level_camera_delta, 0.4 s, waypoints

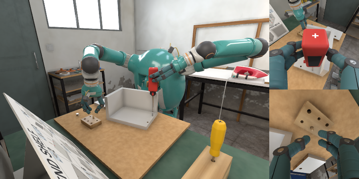R -213 311 624, -14 97 21, -99 -14 1, 17, tips 0 -17 146, 12 17 147, -12 16 147. L 85 154 634, -86 48 17, 19 0 98, 35, tips 0 27 145, 12 -26 146, -12 -26 145. Base. Camera 391, -1 32 95, 100 3 0

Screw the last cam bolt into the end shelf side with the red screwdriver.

R500500499500500500501t500499500i500500500m500499500 L500505501500502499485t500468485i500526491m500525491
